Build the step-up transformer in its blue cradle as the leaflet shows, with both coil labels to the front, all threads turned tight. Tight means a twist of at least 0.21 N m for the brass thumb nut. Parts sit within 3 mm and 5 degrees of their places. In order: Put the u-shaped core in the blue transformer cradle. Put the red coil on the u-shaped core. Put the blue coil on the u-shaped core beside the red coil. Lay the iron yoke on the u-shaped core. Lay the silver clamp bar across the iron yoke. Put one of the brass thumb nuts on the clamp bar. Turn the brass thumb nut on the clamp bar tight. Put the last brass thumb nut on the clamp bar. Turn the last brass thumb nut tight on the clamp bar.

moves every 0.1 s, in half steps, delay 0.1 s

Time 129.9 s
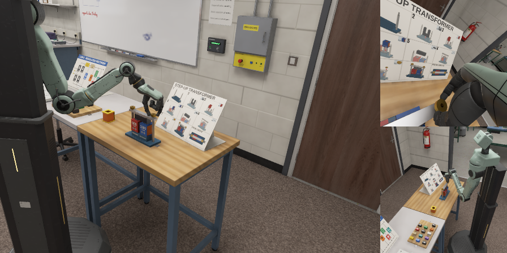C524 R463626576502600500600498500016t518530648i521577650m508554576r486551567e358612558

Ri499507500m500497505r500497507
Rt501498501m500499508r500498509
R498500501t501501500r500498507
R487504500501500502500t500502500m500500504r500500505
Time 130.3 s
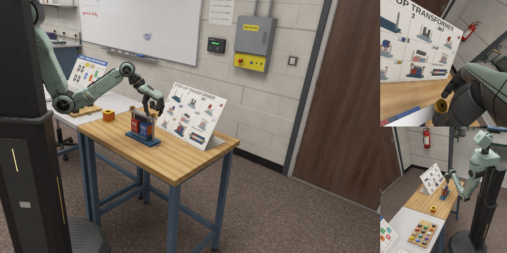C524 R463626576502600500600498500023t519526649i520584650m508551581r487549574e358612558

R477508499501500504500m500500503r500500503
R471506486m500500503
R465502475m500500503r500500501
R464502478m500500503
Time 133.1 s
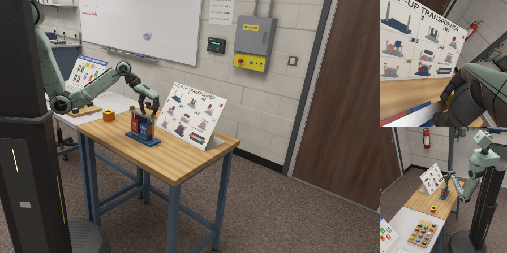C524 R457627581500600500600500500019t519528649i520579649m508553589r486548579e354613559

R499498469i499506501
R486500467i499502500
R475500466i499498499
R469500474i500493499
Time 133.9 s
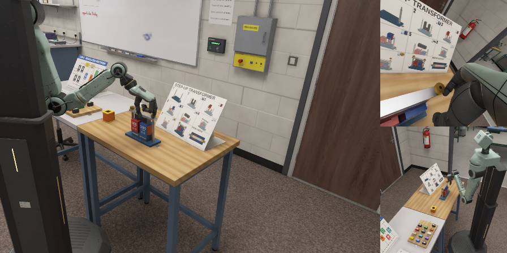C524 R452627571501600500600499499025t519527649i519591650m508553589r486548579e349614556

R510502551
R523504554
R532504536i498508502
R533504511i498511503
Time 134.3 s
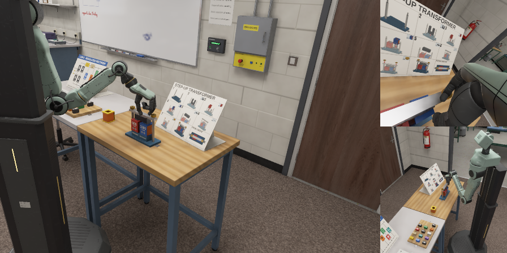C524 R453627579501600500600499499016t519527649i522572647m508553589r486548579e351613558

R526500490i498509502
R509498476i499505501
R496498468i499504501
R484500467
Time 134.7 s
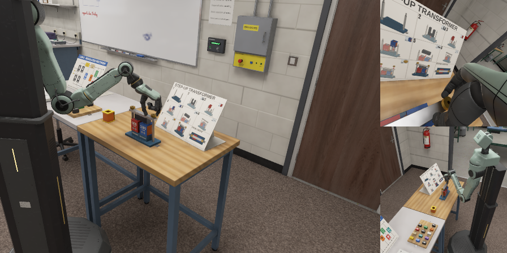C524 R459627579500600500600500500023t519527649i520585650m508553589r486548579e355612558

R475502466i500496499
R469502474i500491499
R465500488i501488498
R471500509i501487498
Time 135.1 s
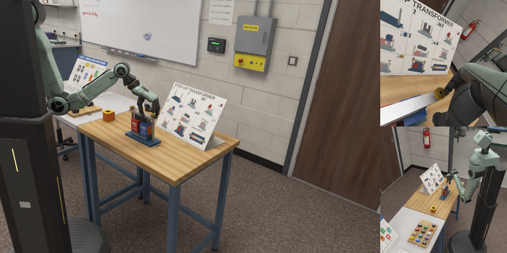C524 R456627572501600500600499500026t519527649i518593651m508553589r486548579e351613556

R482502524i501488498
R497500539i501490499
R511500549
R523504547i499504501
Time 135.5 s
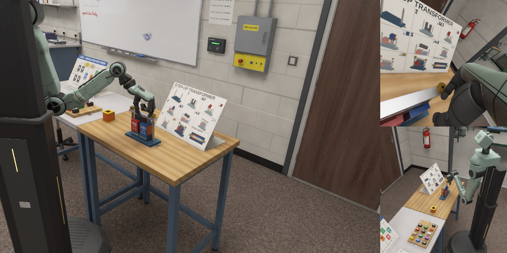C524 R451627574501600500600499499017t519527649i521575648m508553589r486548579e349614556

R531504534i498509502
R537502512i498512502
R535500491i498509501
R526498475i499504501
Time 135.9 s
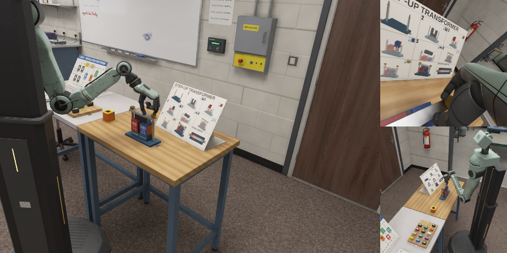C524 R458627581500600500600500500020t519528649i520581649m508553589r486548579e355612559

R516498470
R509500481
hold
hold
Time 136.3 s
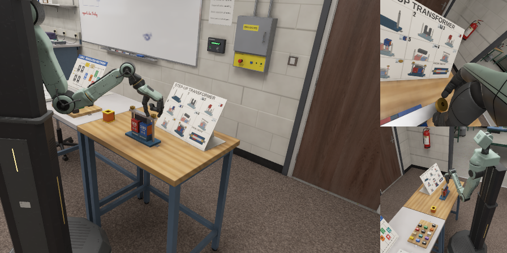C524 R462627576500600500600500500022t519528649i520585650m508553589r486548579e358612558

hold
R488498502
R477496499
R470498484
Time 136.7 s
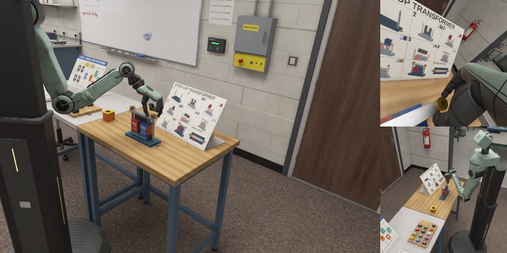C524 R460627576500600500600500500022t519528649i520585650m508553589r486548579e357612558

R466500473
R463500474i501493499
R462502486i501490498
R471500509i502489498
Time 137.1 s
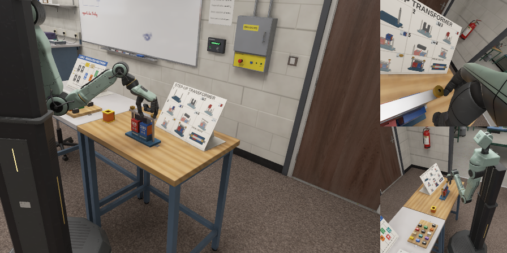C524 R454627571501600500600499500025t519527649i519591651m508553589r486548579e351613556

R481500527i501491498
R500500540i501494499
R515502543
R526502538i499503501
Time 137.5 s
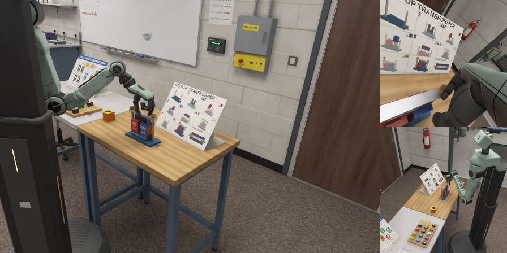C524 R451626576501600500600499500018t519527649i521576648m508553589r486548579e348614556

R532502530i499507502
R533502513i498509502
R529500493i499508502
R516498476500500500500
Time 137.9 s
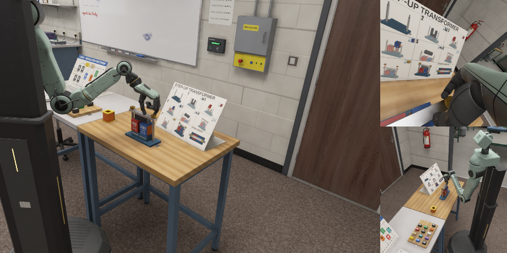C524 R457627581500600500600500500021t519528649i520583650m508553589r486548579e354613559

R500498466i500501500
R484500463
R473502460
R466500471i500491499
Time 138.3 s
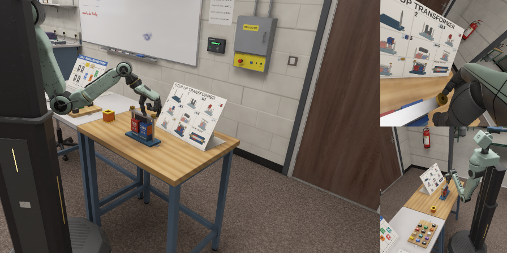C524 R458627574500600500600500500026t519528649i519593651m508553589r486548579e354613557

R462500486i501488499
R469500507i501488499
R481502527i501490499
R499500538i500496499
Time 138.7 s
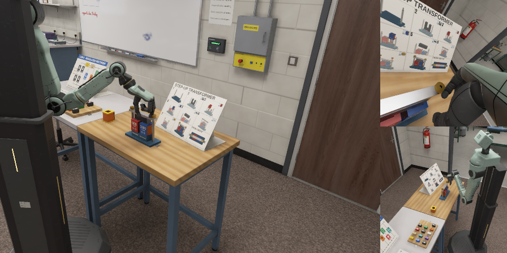C524 R451627572501600500600499500020t519527649i520582650m508553589r486548579e348614556

R514502544
R527502540i499504500
R532502530i498508502
R533500511i498510502
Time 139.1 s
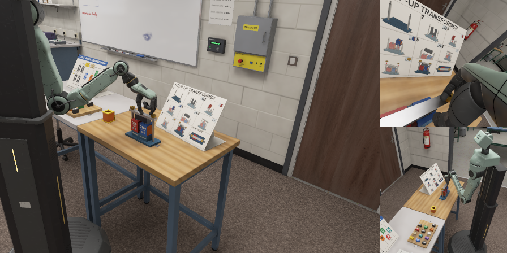C524 R454627580500600500600500500017t519528649i521576648m508553589r486548579e351613558

R527500492i498509502
R514498477i499503500
R498500467
R484500463i500499500
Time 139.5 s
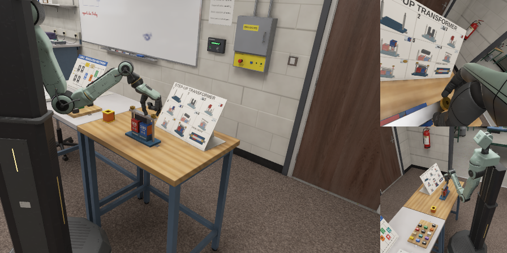C524 R459627578500600500600500500023t519528649i519587650m508553589r486548579e356612559

R475500460i500496499
R479500471i500490499
R488500489i501487499
Ri501487499
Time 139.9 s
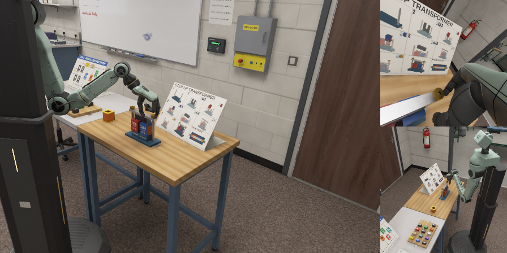C524 R456627571500600500600500500025t519527649i519590650m508553589r486548579e352613556

Ri501490498
R495502506i501490498
R482500501
R469500501i501490498
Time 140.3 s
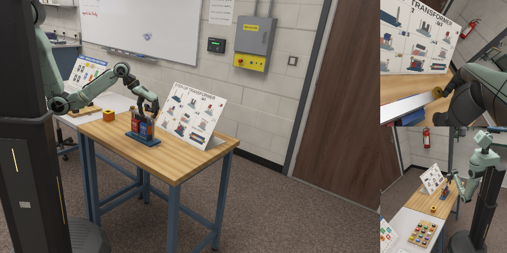C524 R456627571500600500600500499023t519527649i519586650m508553589r486548579e352613556

R468500512
R479500527i500496499
R499500536i499505501
R516502537i499507502
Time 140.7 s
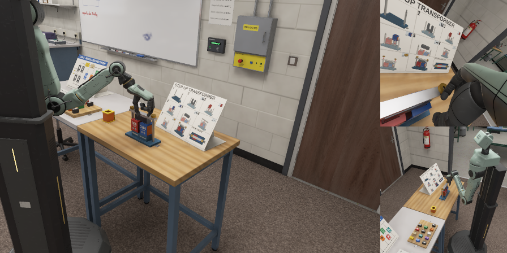C524 R450627575501600500600499500018t519528649i521578648m508553589r486548579e348614556

R528502535i499508502
R532502528i498511502
R535500510i498514502
R529500493i498510501
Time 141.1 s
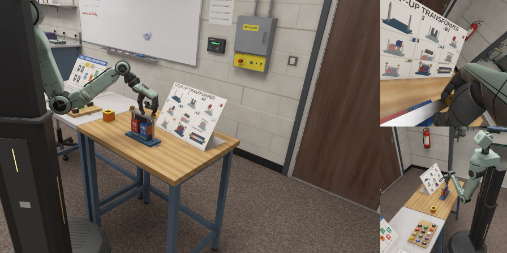C524 R456627581500600500600500500021t519528649i520583650m508553589r486548579e353613559

R516498476i500501500
R500500465i500497500
R484500463
R474500464i500495499
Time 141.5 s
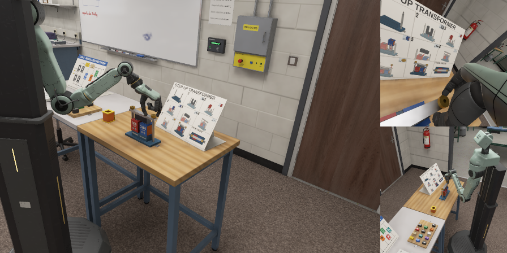C524 R459627576500600500600500500025t519528649i520591651m508553589r486548579e355612558

R466500473i500490499
R462500486i501487499
R467500508i502487499
R479502527i502488498
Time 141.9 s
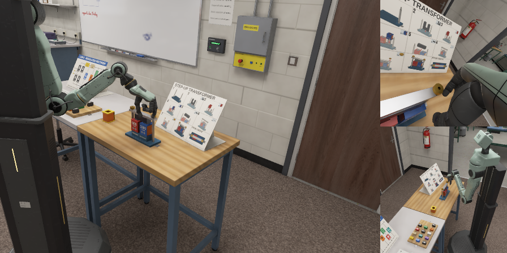C524 R452627571500600500600500500023t519527649i519586650m508553589r486548579e350614556

R499500538
R515502541i499501500
R526502536i499506501
R531500526i499508502
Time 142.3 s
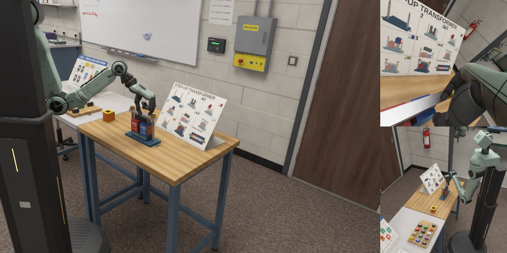C524 R452627579500600500600500500017t519528649i521575648m508553589r486548579e350614557

R536500510i498511502
R536500493i498508501
R528498477i499503500
R519498467501496498500i500499500
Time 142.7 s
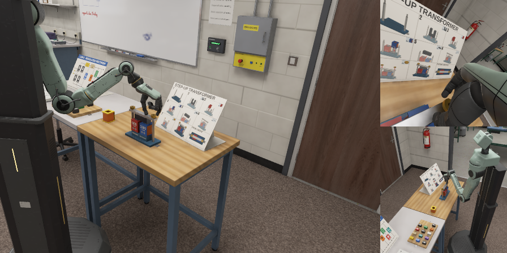C524 R460627580500600500600500500022t519528649i519586650m508553589r486548579e356612559

R508500479501478498500
R501502491501458498500i500499500
R499502498501450496500
R500500500501448496500
